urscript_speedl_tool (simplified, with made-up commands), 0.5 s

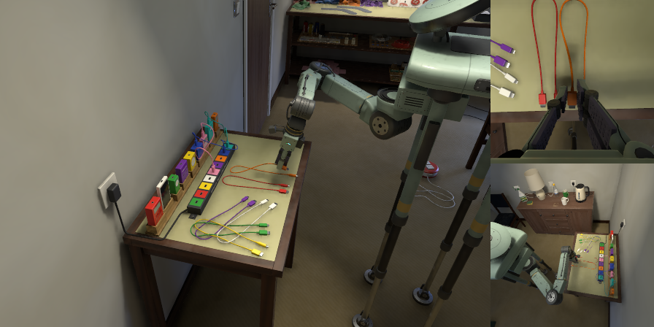R 132 797 1108, -24 97 6, 30 2 95, 16. Base. Camera 872, 0 58 81, 100 0 0

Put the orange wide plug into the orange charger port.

speedl(in_tool([0.120, 0.018, -0.013, 0.01, 0.69, -0.02]), a=5)
rq_move(255)
set_base([0.000, 0.000, 0.000])
